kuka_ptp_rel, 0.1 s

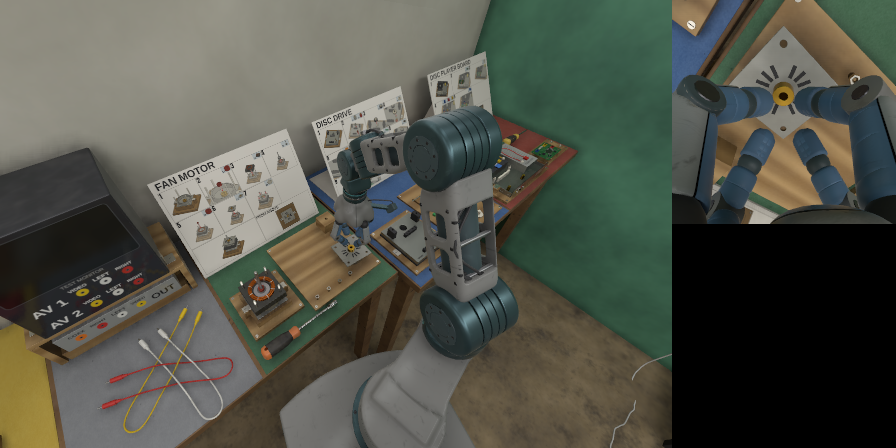R joints 62 -67 23 111 0 46 -97, 503 -108 895, 0 0 -100, -23 97 0, 30, tips 0 -25 157, 25 0 158, 0 24 157, -25 0 158. Torso joints 592. Base. Camera 13 134 1561, 62 -24 -75, -37 -93 0

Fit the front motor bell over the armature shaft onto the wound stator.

PTP_REL {A1 -0.04, A2 0.20, A3 1.96, A4 0.50, A5 -0.01, A6 -2.51, A7 -0.16}
GRIP(30.3)
